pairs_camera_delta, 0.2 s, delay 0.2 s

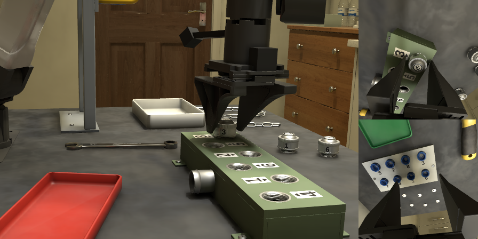R 142 43 245, -3 98 21, -21 -21 95, 75. L 64 6 711, -3 98 21, 91 -5 41, 45. Camera 206, 2 -98 -20

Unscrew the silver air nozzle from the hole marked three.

R: position x=+0 y=+0 z=+0 | L: position x=+1 y=-3 z=+0 rotation rx=-1.6 ry=+46.4 rz=+9.6 grip=-1
